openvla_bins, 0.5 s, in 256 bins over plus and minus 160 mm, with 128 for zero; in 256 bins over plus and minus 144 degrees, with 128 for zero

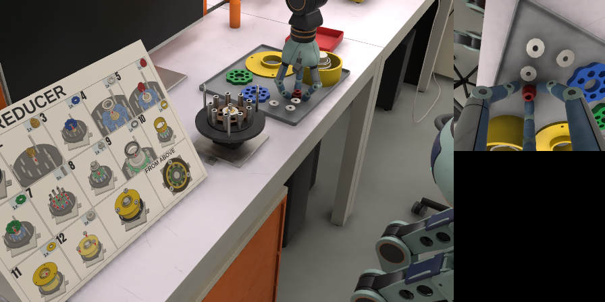R 177 -147 1228, 0 79 61, -74 -42 53, 31, tips 0 -26 145, 19 11 145, -20 11 145. Base. Camera 657, 0 -79 -61

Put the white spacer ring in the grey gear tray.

123 102 102 128 127 127 74 128 125 129 135 131 130 122 132 130 128 128 128
